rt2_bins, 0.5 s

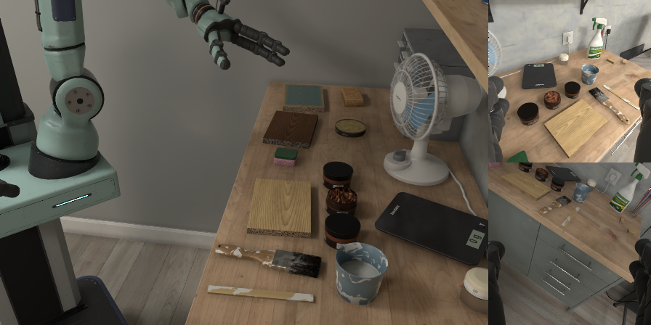R 473 -35 235, 42 78 -46, 90 -31 30, 152, tips 0 -92 177, 15 90 178, -15 90 178. L 342 562 321, 94 9 -32, 14 -98 13, 152, tips 0 92 177, 15 -91 178, -15 -91 178. Camera 1181 -50 670, -70 49 -52, 57 82 0

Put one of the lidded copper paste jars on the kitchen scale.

0 128 128 128 128 128 128 0 128 128 128 128 128 128 128 128 128 140 135 127 128 142 134 18 128 119 128 128 137 128 128 137 128
